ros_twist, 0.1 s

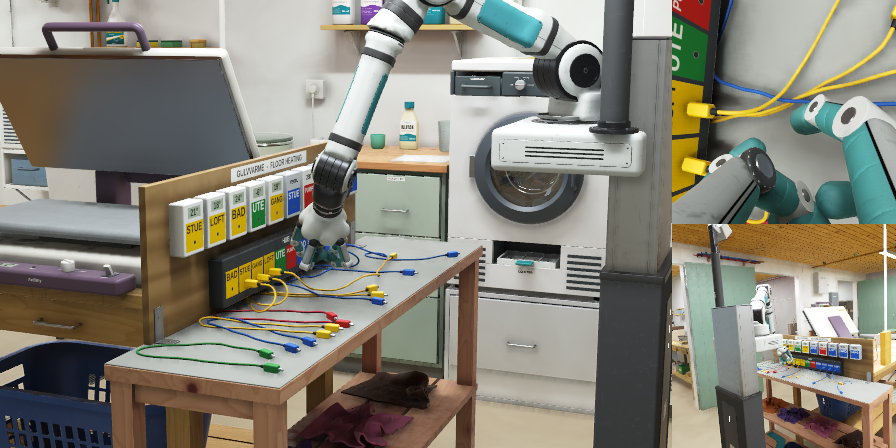R 527 210 95, 35 -49 -80, -47 65 -60, 39, tips 0 28 100, 20 -6 147, 16 22 108, -16 22 108, -20 -6 146. Base. Camera -346 2206 562, 38 -91 -18, -92 -38 0

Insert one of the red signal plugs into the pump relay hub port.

twist: {linear: {x: -0.049, y: 0.019, z: 0.006}, angular: {x: -0.02, y: 0.03, z: -0.69}}
gripper: {position: 0.039}
thumb: {thumb_x: 0.000, thumb_y: 0.000, thumb_z: 0.000}
index: {index_x: 0.000, index_y: 0.000, index_z: 0.000}
middle: {middle_x: 0.000, middle_y: 0.000, middle_z: 0.000}
ring: {ring_x: 0.000, ring_y: 0.000, ring_z: 0.000}
little: {little_x: 0.000, little_y: 0.000, little_z: 0.000}
cmd_vel: {linear: {x: 0.000, y: 0.000}, angular: {z: 0.00}}
